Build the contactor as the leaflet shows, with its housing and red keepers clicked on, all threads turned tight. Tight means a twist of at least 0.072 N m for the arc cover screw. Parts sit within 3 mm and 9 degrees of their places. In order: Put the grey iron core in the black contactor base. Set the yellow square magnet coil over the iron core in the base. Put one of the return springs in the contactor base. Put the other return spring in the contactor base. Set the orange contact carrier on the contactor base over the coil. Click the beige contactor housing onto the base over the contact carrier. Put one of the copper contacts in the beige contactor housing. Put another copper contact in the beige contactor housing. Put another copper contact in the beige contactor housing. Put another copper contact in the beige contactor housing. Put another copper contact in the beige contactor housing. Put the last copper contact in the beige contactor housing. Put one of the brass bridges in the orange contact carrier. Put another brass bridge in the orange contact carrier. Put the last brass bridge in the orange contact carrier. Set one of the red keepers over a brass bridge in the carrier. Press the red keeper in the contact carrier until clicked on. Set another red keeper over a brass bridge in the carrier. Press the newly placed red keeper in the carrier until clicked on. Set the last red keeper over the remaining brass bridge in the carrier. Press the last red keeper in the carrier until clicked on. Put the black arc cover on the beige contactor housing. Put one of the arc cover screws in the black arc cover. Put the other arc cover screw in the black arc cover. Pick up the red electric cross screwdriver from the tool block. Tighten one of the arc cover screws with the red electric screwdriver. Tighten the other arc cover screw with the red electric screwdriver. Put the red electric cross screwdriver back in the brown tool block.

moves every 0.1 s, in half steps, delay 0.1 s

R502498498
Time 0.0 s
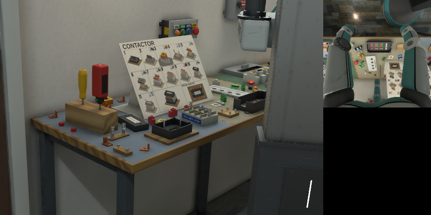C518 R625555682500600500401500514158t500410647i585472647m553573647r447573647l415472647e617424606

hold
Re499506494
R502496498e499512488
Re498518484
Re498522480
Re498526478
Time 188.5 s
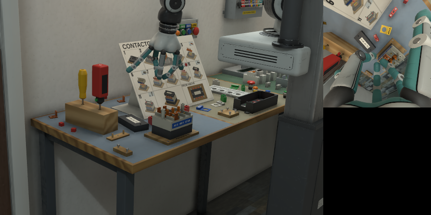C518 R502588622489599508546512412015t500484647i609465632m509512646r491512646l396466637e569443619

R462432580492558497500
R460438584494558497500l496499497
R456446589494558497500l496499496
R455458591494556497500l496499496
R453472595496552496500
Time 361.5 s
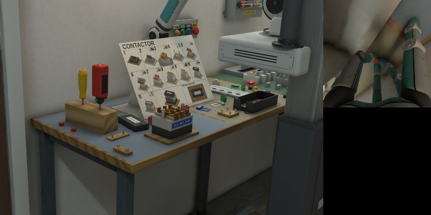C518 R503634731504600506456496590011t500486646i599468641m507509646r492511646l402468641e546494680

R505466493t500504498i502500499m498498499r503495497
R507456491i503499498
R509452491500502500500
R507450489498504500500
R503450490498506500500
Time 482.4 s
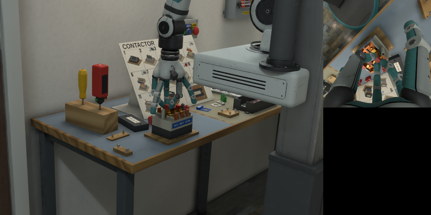C518 R510609597500600499434501575013t500485646i592469643m508512646r492511647l407470643e539451574

R502510502
R502512500
hold
hold
hold
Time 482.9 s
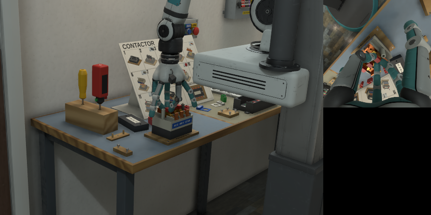C518 R510611597500600499436501577013t500485646i592469643m508512646r492511647l407470643e537453576

Rt500504498i501500500m499497499r501496498
Rt500501499m500499499r500499499
Rt500499500i499500500m500501500r500501500
Ri499500500m500501500r500501500
Rt500499500m501501500r499501500
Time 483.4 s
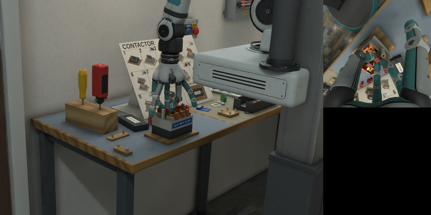C518 R510611597500600499436501577015t500484647i593469643m509512646r491512647l407470643e537453576

Rm501501500
Rt500497500m502502500r498502500
Ri503499499m502503500r498503500l498499499
Ri511497494r498503500l489496493
Ri514496491l486495491
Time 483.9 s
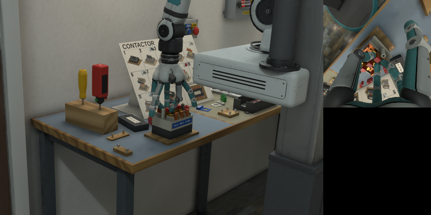C518 R510611597500600499436501577020t500481647i593469643m510515646r490514647l406470643e537453576

Ri511497492l487496491
R504500500500494500500i509497493l491497492
R504498500500488500500i507498494l494498495
R502490500500484500500
R502482500500484500500l498499498
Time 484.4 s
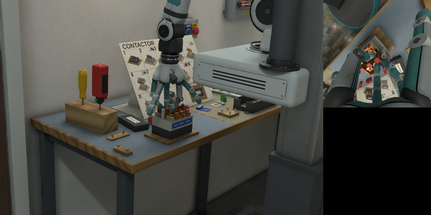C518 R510611597500600499433501574023t500480647i610464632m511516647r488516647l390464631e537453576

R504478500
R502480502l499500499
R489486511i501500499l497499497
R478496518500500502500
R483506514
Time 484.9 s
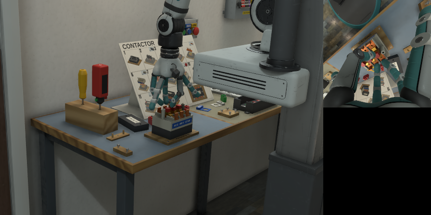C518 R509607598500600500428501569023t500480647i612464630m511516647r488516647l389464631e540451574

R497510506
R502514502
R504520498
R504524498
R502530500t500495503
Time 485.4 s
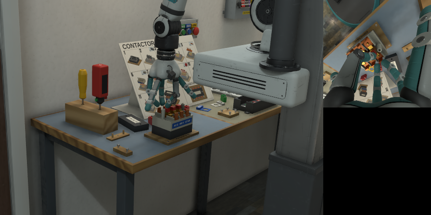C518 R507609600500600499427501569021t500484644i613464629m511516647r488516647l388464630e537453576

R502532500t500491506
R500532502t500487508
Rt500482511
R496526504t500479513
R495512507t500475514
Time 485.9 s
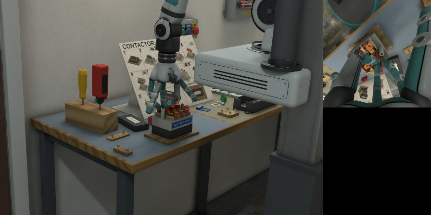C518 R508611599500600499427501569015t500493637i613464629m511516647r488516647l388464630e536454577

R495498507t500473515
R498488504t500473513
R500480502t500477509
R504478498
R504478500t500505498
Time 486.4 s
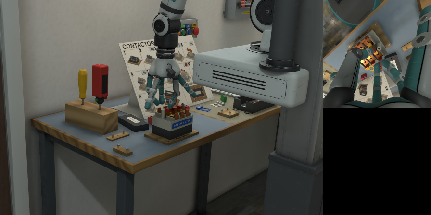C518 R506607600500600499427501569035t500464653i613464629m511516647r488516647l388464630e540451574

R504486500t500516495
Rt500516494
R502498500
hold
Rt500500499m501501500r499501499
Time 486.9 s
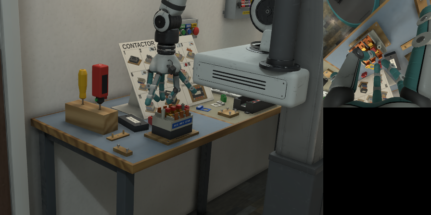C518 R507605600500600500427500569024t500479647i613464629m511516647r488516647l388464630e541450573

Rt500496500m503504500r497504500
R502498500t500492500m505507500r495507500
Rt500490500m506509500r494509500
Rt500489500m507509500r493509500
Rt500489500m507509500r493509500
Rt500489500m507510500r493509500
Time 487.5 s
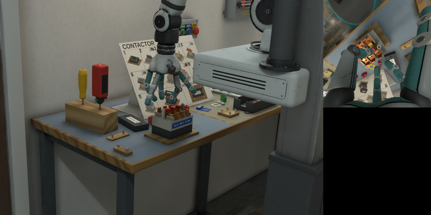C518 R507605600500600500427500569046t500468647i613464629m518525646r482525646l388464630e541450573

Rt500489500m507510500r493510500
hold
hold
hold
hold
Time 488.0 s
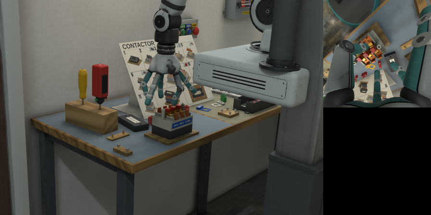C518 R507605600500600500427500569076t500454647i613464629m527537646r473537647l388464630e541450573

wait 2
R502492500
R498466500500496500500
R490436503500488500500
R469418507500466502500
R443412512500446502500
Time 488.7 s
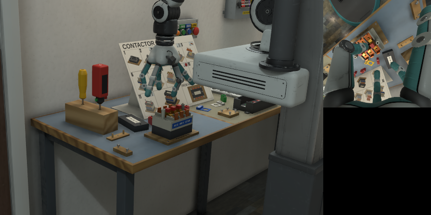C518 R504595600500600500423500563076t500454647i613464629m527537646r473537647l388464630e545447569

R425414515500432502500
R421422518500426502500
R424438523502426504500
R430458529502426504500
R444502540502428504500
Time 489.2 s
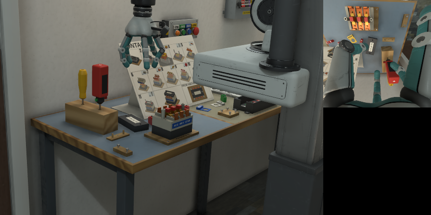C518 R484576605497600500400497504076t500454647i613464629m527537646r473537647l388464630e549444563

R458546548502434504500
R481582552502450502500
R499600548502464502500
R506608546500472502500
R508606543502476504500
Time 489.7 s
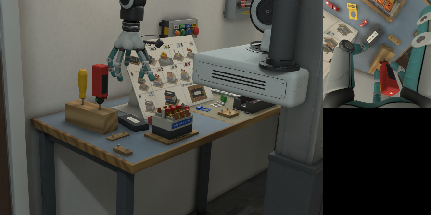C518 R476593618496600499410496456076t500454647i613464629m527537646r473537647l388464630e535454575

R510588537502480504500
R508564525502486502500
R505532514
R504510504502498500500
hold
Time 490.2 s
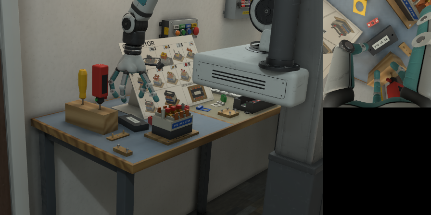C518 R477611625495600500417496444076t500454647i613464629m527537646r473537647l388464630e527466586

hold
hold
R502522500
R502548500
R504570500
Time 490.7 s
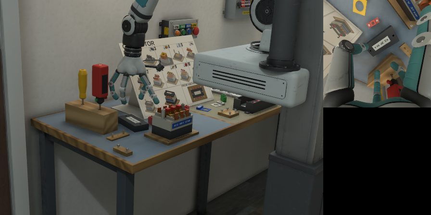C518 R477614625495600500417496444076t500454647i613464629m527537646r473537647l388464630e526467587

R504578500
R504570500
R504550500500498502500
R504524500
R502506500
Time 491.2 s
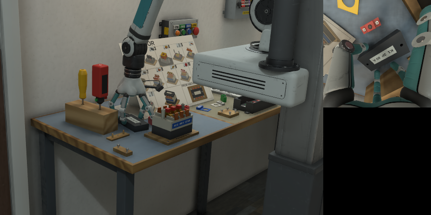C518 R478632625495600500418496443076t500454647i613464629m527537646r473537647l388464630e519479593

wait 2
Rt500502500m499499500r501499500l499500499
Rt500505500m497496500r503496500
Rt500505500
Rt500505500m497496500r503496500
Rt500505500m498496500r503496500
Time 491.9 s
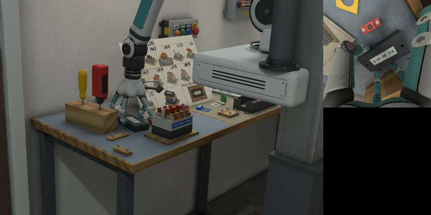C518 R477632625495600500418496443069t500458647i613464629m525534646r475535647l389464631e519480593

Rt500505500m498496500r503496500
Rt500499500m501500500r503496500
Rt500506498i498500502m497496499r503496499l499499499
Rt500513496i494502505m494491497r505492497l502500501
Rt500519493m491488495r507488495l505502504
Ri494502505r507488495l506502505
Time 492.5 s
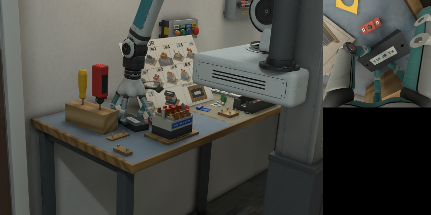C518 R477632625495600500418496443060t500462647i609465632m522531646r479531647l391464632e519480593

Rt500518493i494502505m493487495r507487495l506502505
Ri494502505m494487496l506502505
Ri494502504m495487496l506502504
Ri494502504l506502504
Ri493502504r506486495l505502503
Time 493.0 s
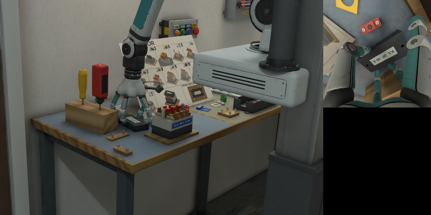C518 R477632625495600500418496443059t500462646i600468639m521531646r479531646l400467640e519480593

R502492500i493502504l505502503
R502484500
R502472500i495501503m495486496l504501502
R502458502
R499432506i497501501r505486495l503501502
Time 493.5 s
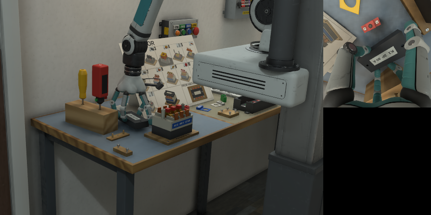C518 R477628625495600500418496443059t500462646i592470644m521531646r479531646l406470643e520478592

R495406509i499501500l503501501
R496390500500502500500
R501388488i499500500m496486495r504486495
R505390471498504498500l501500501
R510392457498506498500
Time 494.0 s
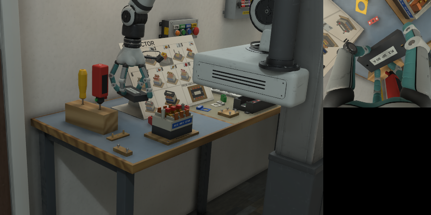C518 R476602624495600500417496444057t500463646i589471645m521530646r480530646l410471644e529462584

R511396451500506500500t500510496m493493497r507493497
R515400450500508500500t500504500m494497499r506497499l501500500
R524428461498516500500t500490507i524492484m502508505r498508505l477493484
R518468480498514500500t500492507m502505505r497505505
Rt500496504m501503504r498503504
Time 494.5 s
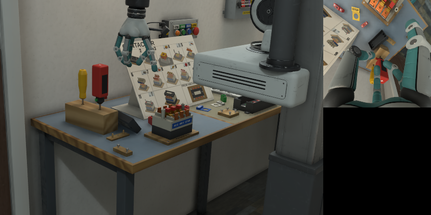C518 R480578612495600500412495453035t500475644i602467638m516521644r485521644l398467638e544447568

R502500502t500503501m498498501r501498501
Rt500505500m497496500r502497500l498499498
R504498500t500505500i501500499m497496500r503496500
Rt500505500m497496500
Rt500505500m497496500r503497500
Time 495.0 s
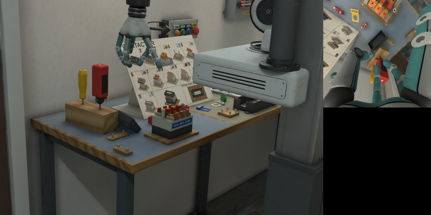C518 R480578612495600500411496454030t500479646i613463629m514519647r486519646l387463629e544447568

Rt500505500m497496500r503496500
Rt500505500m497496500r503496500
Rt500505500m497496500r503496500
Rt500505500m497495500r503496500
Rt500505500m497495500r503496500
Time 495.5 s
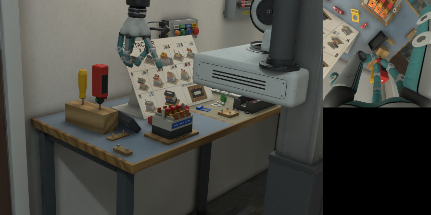C518 R480578612495600500411496454016t500487647i613463629m510513647r490514647l387463629e544447568

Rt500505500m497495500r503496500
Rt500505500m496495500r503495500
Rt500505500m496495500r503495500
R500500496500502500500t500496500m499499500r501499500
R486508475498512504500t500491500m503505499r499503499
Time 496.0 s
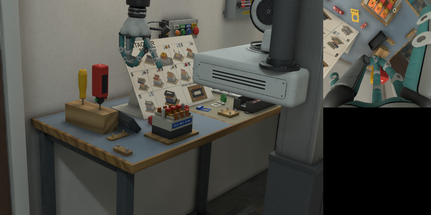C518 R480578612495600500411496454002t500494647i613463629m506507648r493509648l387463629e544447568

R469520449497524508500t500489500m505508499r497506499
R454530424493534511500t500491500m505508499r496507499
R445538413491542511500
R443546409489544511500m502503500
R445554411489540511500
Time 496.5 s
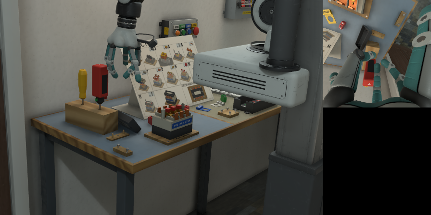C518 R469586595487599498403487481022t500481647i613463629m511515646r489515646l387463629e539448565

R452570424489536511500
R462586437491530509500
R476598458493520507500
R488598475496512504500
R495580490
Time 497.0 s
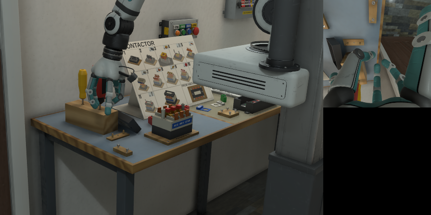C518 R458608578480598494402480509024t500480647i613463629m512516647r488516646l387463629e523458563

R500556498
R504528500
hold
hold
hold
